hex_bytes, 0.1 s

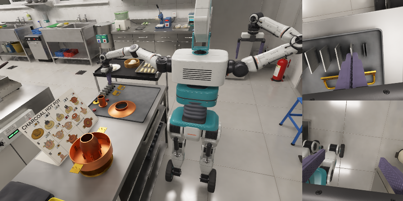R 640 530 1226, 0 100 0, 95 0 -31, 128. L -448 791 1478, 0 100 0, 31 0 95, 2. Base. Camera 859, -5 57 82, 100 8 0

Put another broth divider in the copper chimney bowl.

8008008008008008000007E67AD7277FC80381BFFF800800800
